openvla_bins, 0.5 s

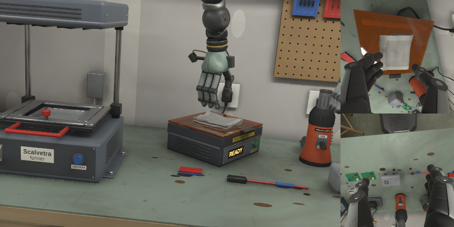R 425 -14 863, -7 97 24, -99 -9 7, 126, tips 0 -75 145, 23 74 147, 0 74 147, -23 74 147. L 143 -46 1213, 7 92 38, 66 -33 68, 66, tips 0 43 145, 23 -40 147, 0 -40 146, -23 -40 146. Camera 407, 7 -97 -24

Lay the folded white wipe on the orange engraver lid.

128 128 128 128 128 128 255 128 128 128 128 128 128 128 128 128 128 128 128 111 86 85 114 125 141 131 128 128 128 128 128 128 128 128 128 128 128 128
